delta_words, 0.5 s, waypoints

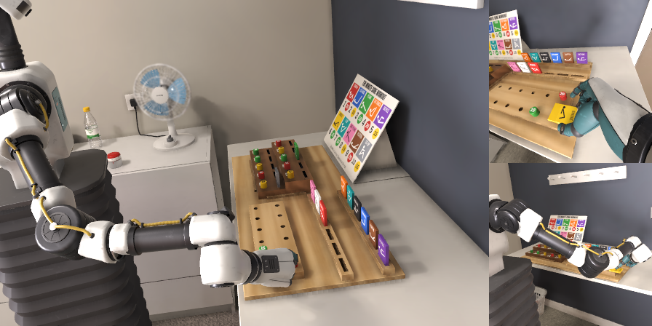R -6 602 802, -4 71 71, 100 0 6, 42, tips 15 8 124, 15 86 126, 6 44 75, -10 40 66, -21 39 59. Base. Camera 1574, -5 39 92, 99 12 0

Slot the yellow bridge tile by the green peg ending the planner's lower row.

R left 2 down 32 near 2 tipaway 0 open 1t501500500i500500500m500500500r500500500l500500500 B500500500
